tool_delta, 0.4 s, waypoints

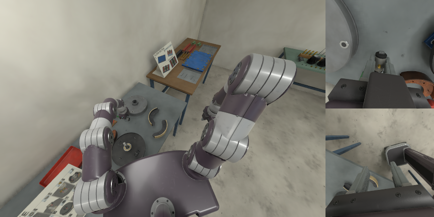R 270 602 325, 0 100 0, 17 0 -99, 54. L -323 845 500, 0 100 1, -10 1 -100, 25. Base. Camera 913, 0 81 59, 100 0 0

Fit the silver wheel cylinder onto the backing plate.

R500501500500500500500 L504585478500500449486 B500500500
